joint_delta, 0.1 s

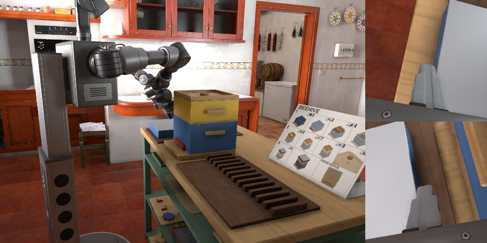R joints 99 -7 -128 96 -66 -24 30, 566 -54 91, 52 -15 -84, -27 -96 0, 0. L joints 92 37 -119 95 -36 -22 -53, 651 249 90, 53 -14 -84, -26 -96 0, 0. Torso joints 825. Base. Camera -302 -1294 470, 56 80 -23, 82 -57 1

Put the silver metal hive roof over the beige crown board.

R471507512481490479481500 L484495496488516496490500 B500500500
